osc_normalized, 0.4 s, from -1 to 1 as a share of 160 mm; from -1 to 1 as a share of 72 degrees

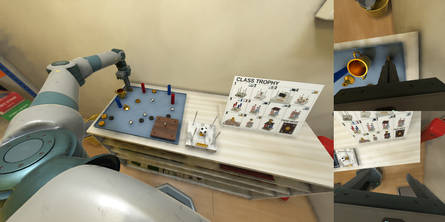R 527 -371 356, 0 0 -100, 0 -100 0, 128. L 633 656 38, 1 -1 -100, 96 26 0, 3. Head 28 49. Camera 124 37 598, 58 31 -75, 47 -88 0

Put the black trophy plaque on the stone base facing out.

[0.000, 0.000, 0.000, 0.000, 0.000, 0.000, -1.00, -0.019, -0.063, 0.296, -0.001, 0.001, -0.042, 1.00, 0.000, 0.000]
